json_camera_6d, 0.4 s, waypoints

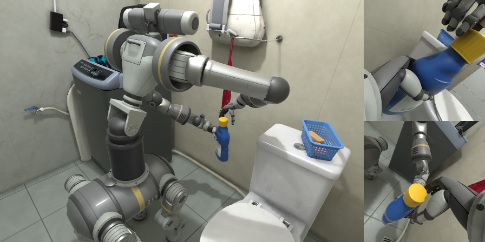R 247 -6 1185, -2 88 48, -63 -39 67, 72, tips 13 -3 104, 18 82 105, 3 81 105, -10 82 102, -23 83 89. L 234 96 1240, 22 64 -74, -97 9 -21, 57, tips 6 -5 104, 18 -74 106, 3 -75 105, -11 -75 103, -24 -75 91. Camera 898, 2 -88 -48
{"right": {"position": [0.247, -0.006, 1.185], "rotation": [-0.777, 0.287, -0.560, -0.629, -0.389, 0.673], "gripper": 0.072, "thumb": [0.013, -0.003, 0.104], "index": [0.018, 0.082, 0.105], "middle": [0.003, 0.081, 0.105], "ring": [-0.010, 0.082, 0.102], "little": [-0.023, 0.083, 0.089]}, "left": {"position": [0.234, 0.096, 1.240], "rotation": [0.071, -0.762, -0.644, -0.973, 0.088, -0.211], "gripper": 0.057, "thumb": [0.006, -0.005, 0.104], "index": [0.018, -0.074, 0.106], "middle": [0.003, -0.075, 0.105], "ring": [-0.011, -0.075, 0.103], "little": [-0.024, -0.075, 0.091]}}

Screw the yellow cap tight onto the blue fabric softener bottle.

{"right": {"position": [0.244, -0.005, 1.183], "rotation": [-0.777, 0.288, -0.560, -0.630, -0.388, 0.673], "gripper": 0.073, "thumb": [0.013, -0.003, 0.105], "index": [0.018, 0.082, 0.105], "middle": [0.003, 0.081, 0.105], "ring": [-0.010, 0.082, 0.102], "little": [-0.023, 0.082, 0.089]}, "left": {"position": [0.234, 0.094, 1.239], "rotation": [0.068, -0.762, -0.645, -0.973, 0.092, -0.211], "gripper": 0.042, "thumb": [0.012, -0.054, 0.088], "index": [0.017, -0.045, 0.101], "middle": [0.004, -0.059, 0.102], "ring": [-0.010, -0.069, 0.103], "little": [-0.023, -0.070, 0.092]}}
